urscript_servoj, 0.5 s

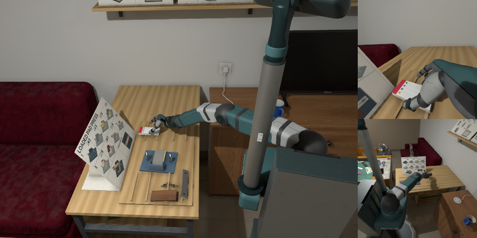R joints -61 90 41 -8 62, 432 746 59, -21 72 -66, 96 28 1, 49, tips 15 3 125, 15 90 125, 6 44 74. Torso joints 756. Base. Camera -697 218 1099, 74 23 -63, 27 -96 -4
servoj([-1.0642, 1.5622, 0.7075, -0.1457, 1.0782])
rq_move(126)
set_thumb([0.015, 0.003, 0.125])
set_index([0.015, 0.090, 0.125])
set_middle([0.006, 0.044, 0.074])
set_torso([0.756])
set_base([0.000, 0.000, 0.0000])

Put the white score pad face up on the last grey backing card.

servoj([-1.0635, 1.6629, 0.5808, -0.1205, 1.0780])
set_middle([0.006, 0.044, 0.075])
set_base([0.000, 0.000, -0.0002])
